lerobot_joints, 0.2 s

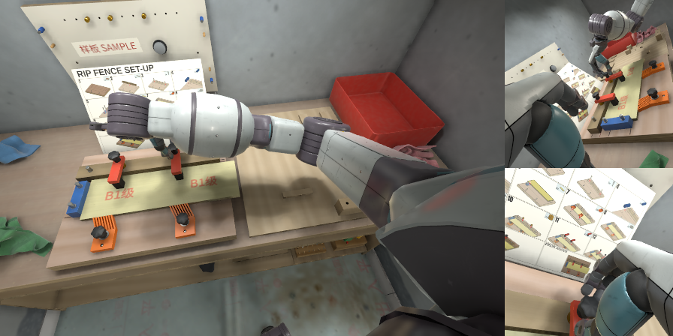R joints 69 23 -64 108 21 -114 93, 675 -23 130, 0 0 -100, 82 -58 0, 37, tips 21 29 153, 34 88 155, 9 86 154. L joints 84 77 -74 79 144 -74 -87, 636 512 241, 9 -33 -94, -22 91 -35, 119, tips 21 14 152, 30 -130 154, 6 -130 154. Torso joints 528. Base. Head -27 54. Camera 143 -33 654, 53 -27 -81, -46 -89 0
{"right_j1.pos": 68.6, "right_j2.pos": 23.2, "right_j3.pos": -64.3, "right_j4.pos": 107.6, "right_j5.pos": 20.6, "right_j6.pos": -114.1, "right_j7.pos": 93.1, "right_grip.pos": 31, "right_thumb_x.pos": 21.1, "right_thumb_y.pos": 29.2, "right_thumb_z.pos": 153.1, "right_index_x.pos": 33.5, "right_index_y.pos": 87.6, "right_index_z.pos": 155.0, "right_middle_x.pos": 9.0, "right_middle_y.pos": 86.2, "right_middle_z.pos": 154.3, "left_j1.pos": 84.3, "left_j2.pos": 76.9, "left_j3.pos": -74.3, "left_j4.pos": 78.6, "left_j5.pos": 143.9, "left_j6.pos": -74.1, "left_j7.pos": -87.1, "left_grip.pos": 100, "left_thumb_x.pos": 21.4, "left_thumb_y.pos": 13.5, "left_thumb_z.pos": 151.9, "left_index_x.pos": 29.9, "left_index_y.pos": -129.6, "left_index_z.pos": 153.6, "left_middle_x.pos": 5.8, "left_middle_y.pos": -130.2, "left_middle_z.pos": 154.5, "t1.pos": 528.1, "forward.pos": 0.0, "left.pos": 0.0, "turn_left.pos": 0.0, "pan.pos": -27.4, "tilt.pos": 53.7}

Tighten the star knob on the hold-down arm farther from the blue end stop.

{"right_j1.pos": 69.0, "right_j2.pos": 26.5, "right_j3.pos": -65.0, "right_j4.pos": 110.3, "right_j5.pos": 22.5, "right_j6.pos": -106.6, "right_j7.pos": 85.0, "right_grip.pos": 31, "right_thumb_x.pos": 21.8, "right_thumb_y.pos": 29.5, "right_thumb_z.pos": 153.1, "right_index_x.pos": 33.5, "right_index_y.pos": 86.6, "right_index_z.pos": 155.0, "right_middle_x.pos": 9.0, "right_middle_y.pos": 85.7, "right_middle_z.pos": 154.3, "left_j1.pos": 84.4, "left_j2.pos": 77.0, "left_j3.pos": -74.2, "left_j4.pos": 78.9, "left_j5.pos": 143.8, "left_j6.pos": -74.0, "left_j7.pos": -86.9, "left_grip.pos": 100, "left_thumb_x.pos": 21.4, "left_thumb_y.pos": 13.5, "left_thumb_z.pos": 151.9, "left_index_x.pos": 29.9, "left_index_y.pos": -129.6, "left_index_z.pos": 153.6, "left_middle_x.pos": 5.8, "left_middle_y.pos": -130.1, "left_middle_z.pos": 154.5, "t1.pos": 528.1, "forward.pos": 0.0, "left.pos": 0.0, "turn_left.pos": 0.0, "pan.pos": -27.3, "tilt.pos": 53.7}
